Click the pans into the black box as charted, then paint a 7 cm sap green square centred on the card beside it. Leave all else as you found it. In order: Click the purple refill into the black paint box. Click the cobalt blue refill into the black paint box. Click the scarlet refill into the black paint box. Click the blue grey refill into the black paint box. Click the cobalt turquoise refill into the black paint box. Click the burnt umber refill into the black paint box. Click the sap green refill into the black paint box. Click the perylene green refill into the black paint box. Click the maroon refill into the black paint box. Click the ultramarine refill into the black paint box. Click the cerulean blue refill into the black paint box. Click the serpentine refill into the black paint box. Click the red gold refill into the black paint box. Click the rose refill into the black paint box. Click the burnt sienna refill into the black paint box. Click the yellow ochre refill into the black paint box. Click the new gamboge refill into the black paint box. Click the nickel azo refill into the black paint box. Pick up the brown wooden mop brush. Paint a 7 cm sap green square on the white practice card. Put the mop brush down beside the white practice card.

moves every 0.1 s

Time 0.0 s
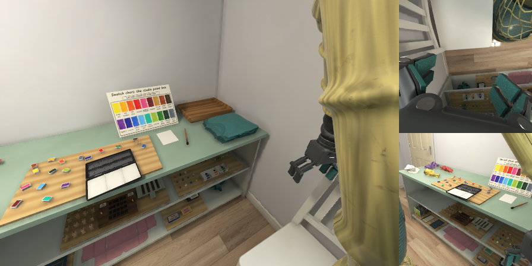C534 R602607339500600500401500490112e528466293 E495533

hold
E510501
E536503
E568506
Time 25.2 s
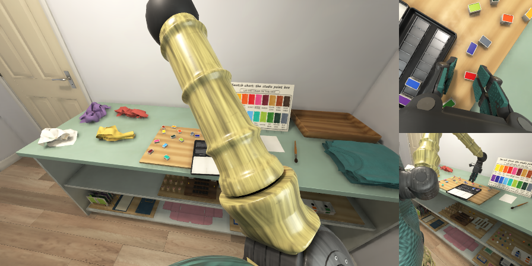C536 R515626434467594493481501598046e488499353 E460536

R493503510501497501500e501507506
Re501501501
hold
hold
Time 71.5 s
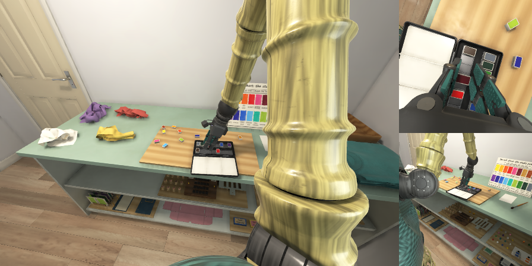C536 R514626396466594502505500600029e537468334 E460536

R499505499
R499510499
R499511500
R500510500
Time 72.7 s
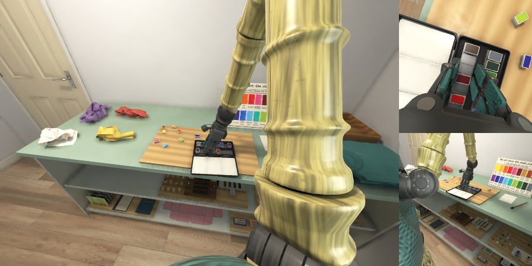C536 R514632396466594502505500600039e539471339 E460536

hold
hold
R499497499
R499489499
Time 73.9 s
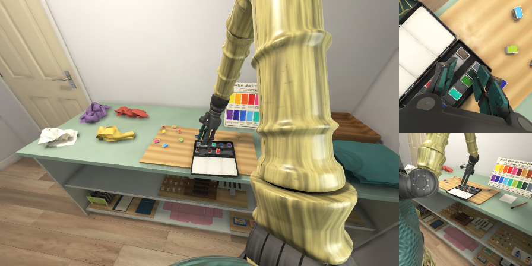C536 R509624406470594484455500589045e534473342 E460536

R491499518500474500500
R491499518500474500500
R491500518500473500500
R491501518501473500500
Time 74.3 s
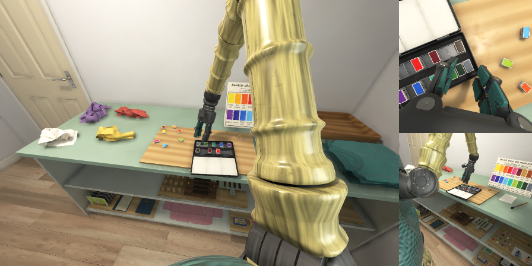C536 R505624414478594473423500564045e532479350 E460536

R491501518501474500500
R492501518500474500500
R492501518500474500500
R491503519500474500500
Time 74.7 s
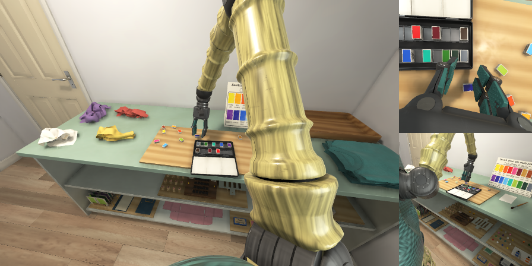C536 R501625422490594467404500528045e529486357 E460536

R492503518500475500500
R494504514500480500500
R496504509501486500500
R498502504501493500500
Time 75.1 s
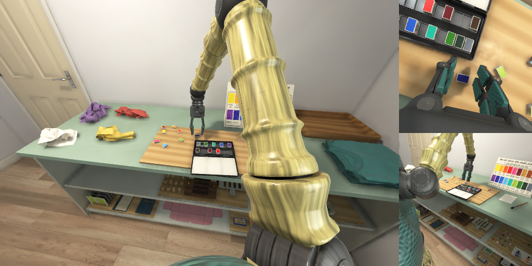C536 R499627428499594466400500501045e526491362 E460536

R499500501
hold
hold
R500507500
R500513500
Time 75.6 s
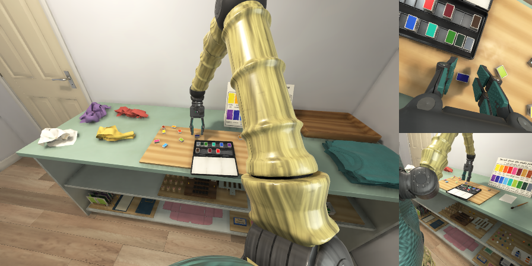C536 R499627428500594466400500501045e526492363 E460536

R500513500
R499509500
hold
hold
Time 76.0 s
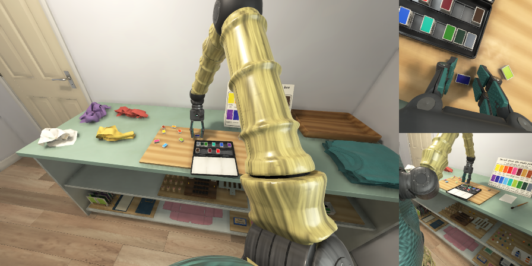C536 R499632428500594466400500501045e525495365 E460536

R500500499500499500473
hold
hold
R500499500
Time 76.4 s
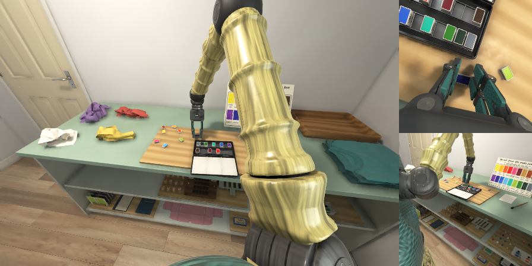C536 R499632428500594466400500500029e525495365 E460536

hold
hold
hold
R500488499
R501477499
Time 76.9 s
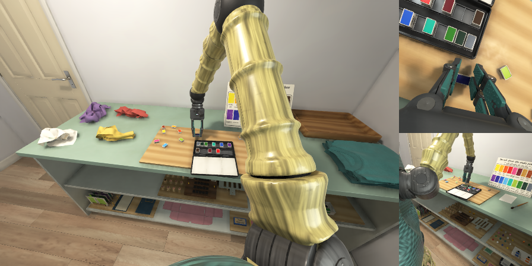C536 R499629428500594466400500500029e525494363 E460536

R505479496500495500500
R510489493500489499500
R518495490500481499500
R525495487500474500500
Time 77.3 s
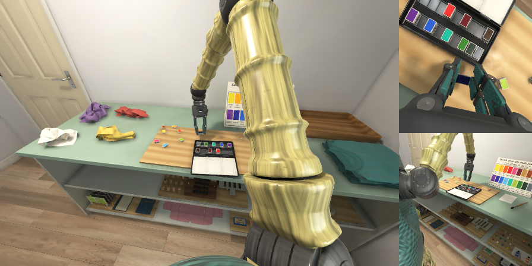C536 R505625425507594467402500478029e528489360 E460536

R529495485500471500500
R529496485500471499500
R527499486500471499500
R527499486500471499500
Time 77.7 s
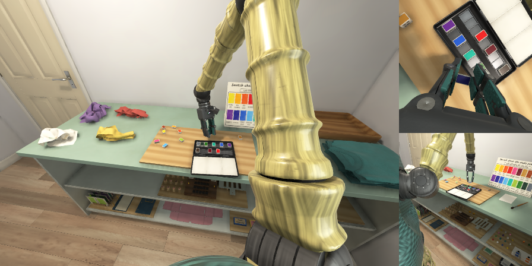C536 R516624419519594472418500443029e536484356 E460536

R528499486500471499500
R528499486500471499500e519489488
R527500487500471499500
R528501487500471499500
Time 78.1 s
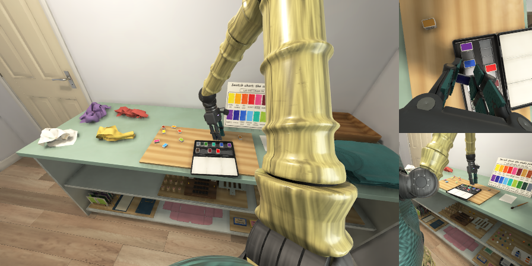C536 R530624413530594485456500410029e544479350 E460536

R527502487500471499500
R525503487500472499500
R519504490500478500500
R513504493500486500500
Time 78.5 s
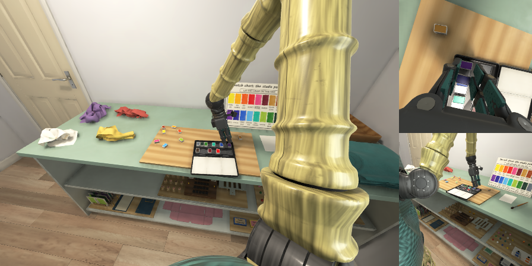C536 R539625409534594496489500401029e551475345 E460536

R507503497500493500500
hold
hold
R500505499e500503504
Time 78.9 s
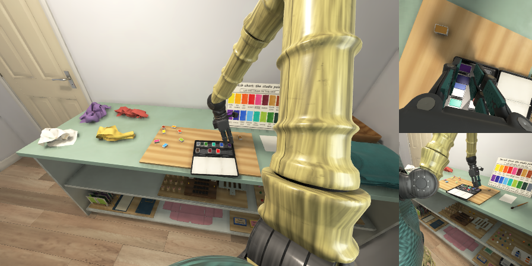C536 R541626408534594498495500400029e552475344 E460536

R501510499500499500500e499505507
R501512500e497505507
R500510500e496505507
R500510500e495505507
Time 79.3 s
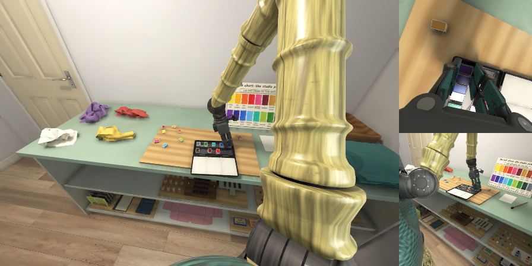C536 R542631408534594498496500400029e551477347 E460536

R500510500e495505507
R500509500e496504505
Re497504504
hold
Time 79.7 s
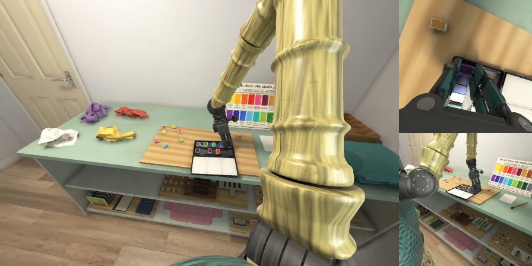C536 R542632408534594499496500400029e550478349 E460536

hold
R500505499
R500502500500500499510
R500501500500500499509
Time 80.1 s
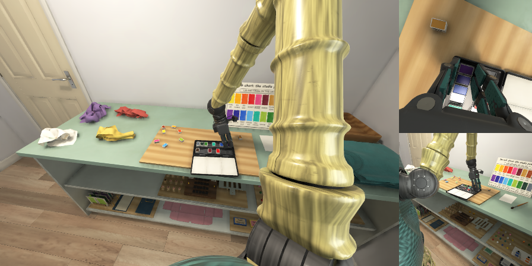C536 R542632408534594499496500400039e550477348 E460536

hold
hold
R500497499
R500489500
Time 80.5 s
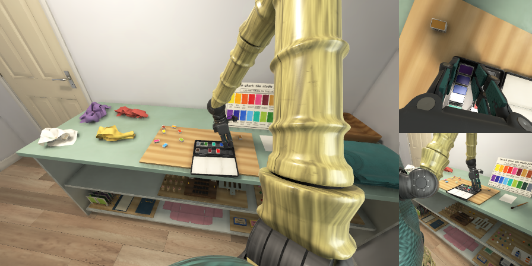C536 R542631408534594499496500400038e550477347 E460536

R498481500
R490483499500502500500
R478490498500504500504e495498499
R461495500500506500500e483501504
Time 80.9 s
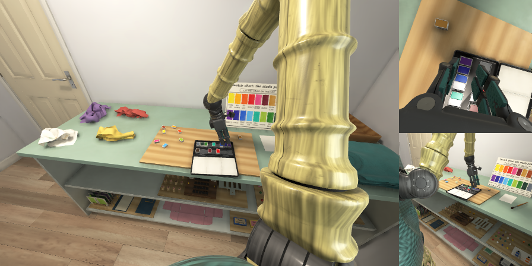C536 R535625408534594498492500400042e550475344 E460536

R449496500500508500505
R443496499500509500500
R442497498500510501500
R442499498499510501500
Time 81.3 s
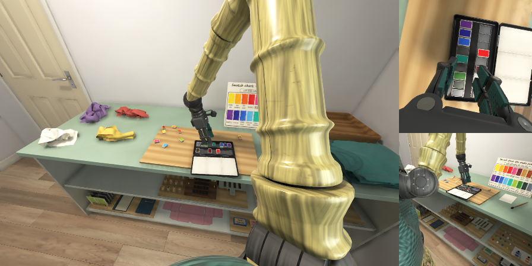C536 R511624407534594493478501402044e535476347 E460536

R442500499499509501500
R442501499500509501500
R442501499500510501503
R443501499500510501503e467513506
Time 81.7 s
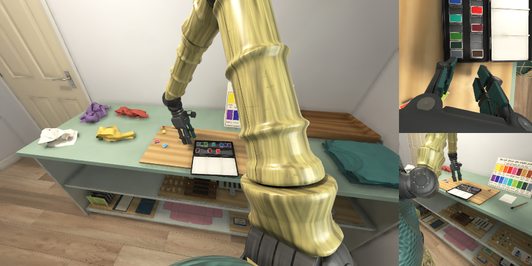C536 R485624407532594488464500407047e518481349 E460536

R442502499500509501500e467514505
R442503499500509500500e466516505
R445504499500509500500e467517504
R457506499500507501500
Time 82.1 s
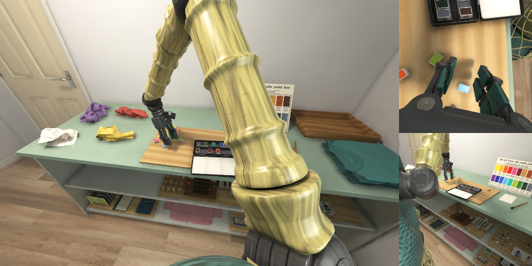C536 R464625406531594484453500412047e503487351 E460536

R472506499500505501500
R487503500
R496501500
hold
hold
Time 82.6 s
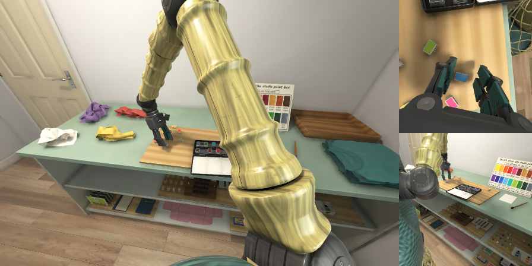C536 R456627406530594483450500414047e498490351 E460536

R501507501
R501513502
R501513502500501500500
R501509501
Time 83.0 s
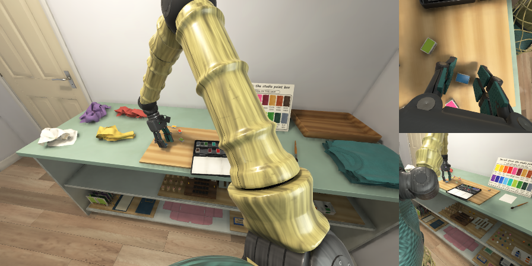C536 R456631407530594482449500414047e497493353 E460536

R500504499
hold
hold
R500500500500500500471
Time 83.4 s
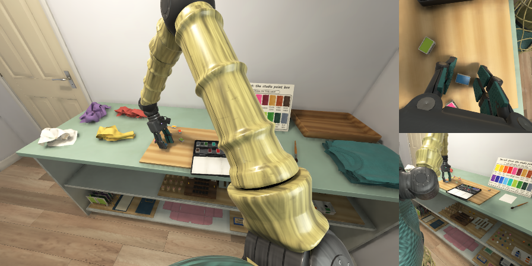C536 R456632407530594482449500414047e496493353 E460536

hold
hold
hold
hold
hold
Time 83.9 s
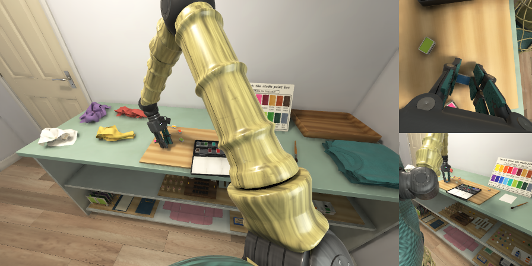C536 R456632407530594482449500414029e496493354 E460536

R500487500
R502477500
R510479499500498500500
R522489499500495500500
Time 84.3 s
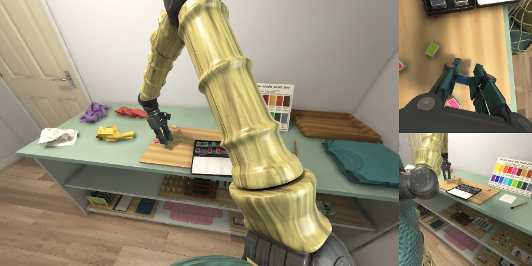C536 R458625407530594483450500414029e499489351 E460536

R538494501500493500500
R552495502500491500500
R558495501500489500500
R558497500500488499500
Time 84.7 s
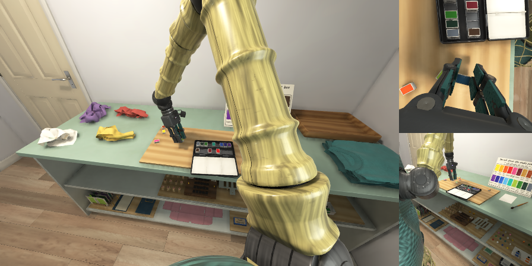C536 R478623407531594487462500408029e513483350 E460536

R558498500500489499500e537487496
R559499501501489499500e538488496
R559500501501489499500
R559501501500489499500
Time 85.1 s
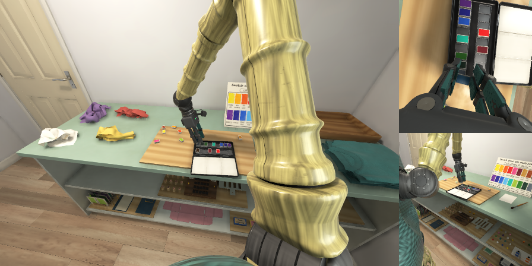C536 R504623408533594493478500402029e530478348 E460536

R558502501500489499500
R556503501500489499500
R544504500500491499500
R528505500500494499500
